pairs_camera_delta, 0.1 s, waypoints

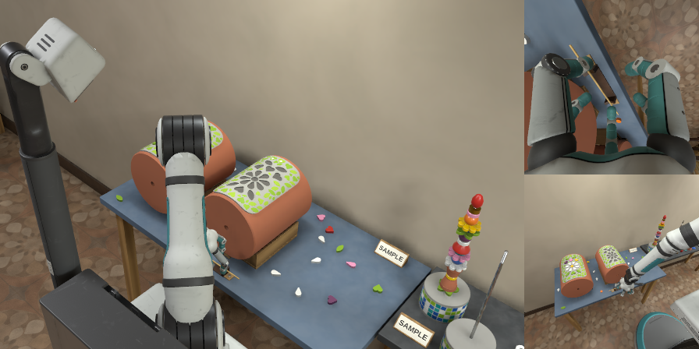R -158 254 1691, 12 67 73, -86 -31 42, 82, tips 0 -55 147, 42 -14 147, 27 38 147, -27 37 147, -42 -13 147. Base. Camera 1298, 4 -79 -61

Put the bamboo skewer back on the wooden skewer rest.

position x=+5 y=+1 z=+1 rotation rx=-3.0 ry=-19.2 rz=-22.1 grip=-16 thumb thumb_x=+0 thumb_y=+11 thumb_z=+0 index index_x=-5 index_y=+2 index_z=-1 middle middle_x=-5 middle_y=-7 middle_z=-1 ring ring_x=+4 ring_y=-6 ring_z=-1 little little_x=+5 little_y=+1 little_z=-1 | base forward=+0 left=+0 turn_left=+0.0
